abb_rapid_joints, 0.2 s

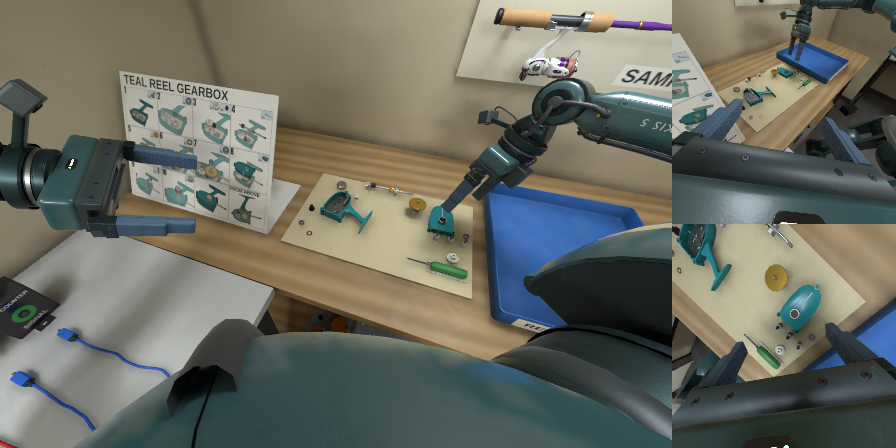R joints 52 94 -56 111 -75 73 2, 371 -411 116, 13 29 -95, 24 -94 -25, 110. L joints 39 32 -18 113 -78 83 -41, 416 72 249, -1 -92 -40, -99 6 -10, 110. Torso joints 350. Base. Head -20 49. Camera 103 -27 475, 62 -23 -75, -35 -94 0
T_ROB_R: MoveAbsJ [51.8,94.3,-55.9,110.6,-74.7,73.3,1.6], vmax, fine, tool0;
T_ROB_R: g_MoveTo 110.0;
T_ROB_L: MoveAbsJ [39.3,31.9,-17.7,112.8,-78.4,83.1,-41.1], vmax, fine, tool0;
T_ROB_L: g_MoveTo 110.0;
Set_torso [349.7];
Set_base [0.0,0.0,0.0];
Set_head [-20.3,48.6];

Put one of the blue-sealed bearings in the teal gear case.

T_ROB_R: MoveAbsJ [51.4,93.6,-55.2,111.5,-79.3,77.4,8.0], vmax, fine, tool0;
Set_base [-0.3,0.0,0.0];
